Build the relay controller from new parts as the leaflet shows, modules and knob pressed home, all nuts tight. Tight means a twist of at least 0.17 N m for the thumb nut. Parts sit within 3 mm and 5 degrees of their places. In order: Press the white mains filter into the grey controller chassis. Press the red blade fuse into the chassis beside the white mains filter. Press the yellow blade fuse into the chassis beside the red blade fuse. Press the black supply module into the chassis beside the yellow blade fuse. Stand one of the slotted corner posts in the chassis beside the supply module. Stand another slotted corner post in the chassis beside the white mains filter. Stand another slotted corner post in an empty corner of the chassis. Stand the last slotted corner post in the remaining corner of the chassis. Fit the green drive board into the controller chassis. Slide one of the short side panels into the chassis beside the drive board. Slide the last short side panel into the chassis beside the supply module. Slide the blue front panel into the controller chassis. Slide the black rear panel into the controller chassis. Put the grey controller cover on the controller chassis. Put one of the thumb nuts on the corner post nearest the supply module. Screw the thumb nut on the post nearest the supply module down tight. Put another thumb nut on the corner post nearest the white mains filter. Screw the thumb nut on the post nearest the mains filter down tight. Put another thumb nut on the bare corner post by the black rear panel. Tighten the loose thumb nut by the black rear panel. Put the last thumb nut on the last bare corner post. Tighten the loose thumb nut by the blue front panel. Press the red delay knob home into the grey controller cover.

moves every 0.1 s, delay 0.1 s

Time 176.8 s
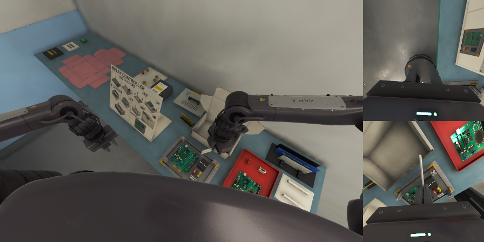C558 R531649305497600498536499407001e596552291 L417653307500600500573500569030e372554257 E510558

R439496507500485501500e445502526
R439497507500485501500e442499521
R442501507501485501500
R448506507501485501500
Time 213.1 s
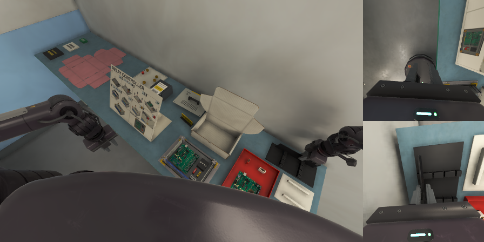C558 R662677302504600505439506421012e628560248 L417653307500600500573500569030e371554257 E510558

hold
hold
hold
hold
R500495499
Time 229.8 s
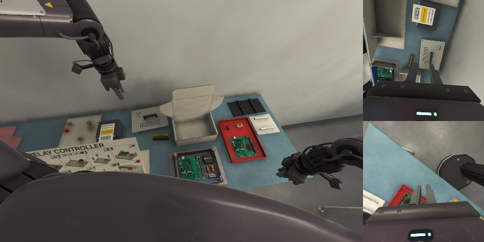C558 R610657278499600500436500423012e631553216 L436608350500600500476500597030e397513290 E510558

L498498500501500499500
L497496501501499498500
L496494502502499498500
L495492503503499497500
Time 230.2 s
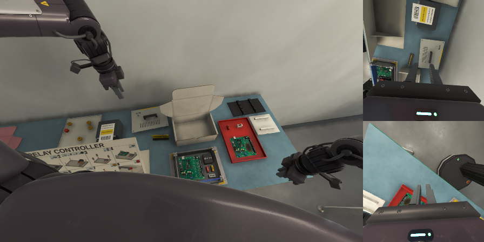C558 R610657278499600500436500423012e631553216 L435607350502600502475499597030e395513288 E510558

L494490504504498496500e494499491
L493489505504498495500e493498489
L493487505504498494500e491501488
L493486505505498493500e489503486
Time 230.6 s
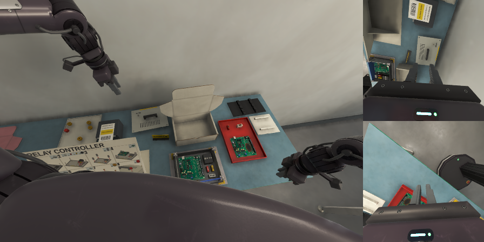C558 R610657278499600500436500423012e631553216 L432602353509599508472495596030e391513283 E510558

L493485506506498492500e487504484
L493484506507498491500e487506484
L494483507507498490500e486509483
L496482507508499490500e486512483
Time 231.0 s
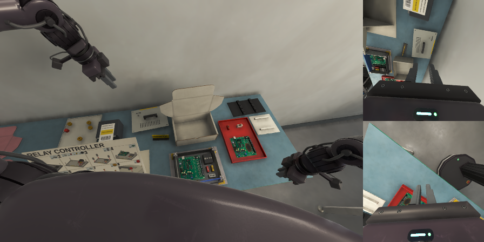C558 R610657278499600500436500423012e631553216 L430595356523596518468490594030e385517275 E510558

L498481508509499489500e486514483
L501480507509500487500e486516483
L503479507509501486500e487519485
L506479508510501486500e487523486
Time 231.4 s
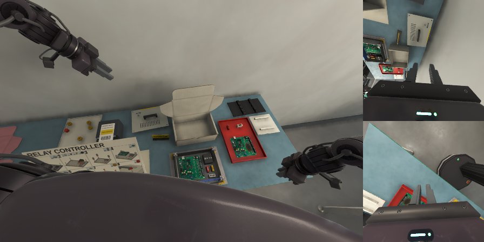C558 R610657278499600500436500423012e631553216 L430586360540586530465484592030e378524266 E510558

L509478508511502486500e489525489
L512477508511503486500e490527491
L514480507510503486500e492527494
L513488505507502487500e494528498
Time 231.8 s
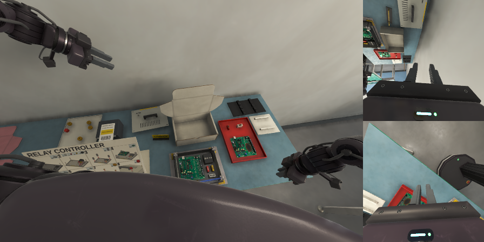C558 R610657278499600500436500423012e631553216 L435577365559570541464476590030e374536262 E510558

L510501503503499490500e496528501
L509515502499497493500e497526504
L510525500496497495500e500525507
L512531497493498496500e501526510
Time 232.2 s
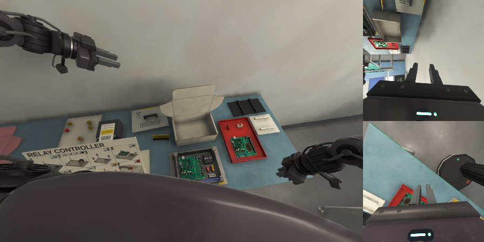C558 R610657279499600500436500423012e631553216 L440582366566562543459481589030e373548264 E510558

L514534494492499498500e503522512
L517535493491500500500e504517516
L519537491490501501500e506515517
L520535490490502501500e507514519
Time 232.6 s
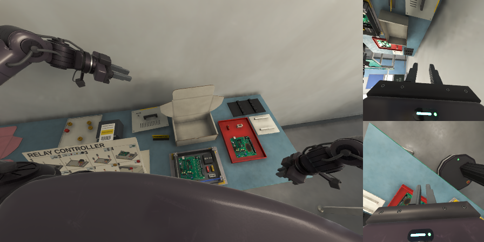C558 R610657278499600500436500423012e631553216 L447598364566566534459494591030e374556269 E510558

L521535488490503503500e509513520
L521533488492504504500e509509521
L519531487492504506500e510506522
L517528487493505507500e511504523
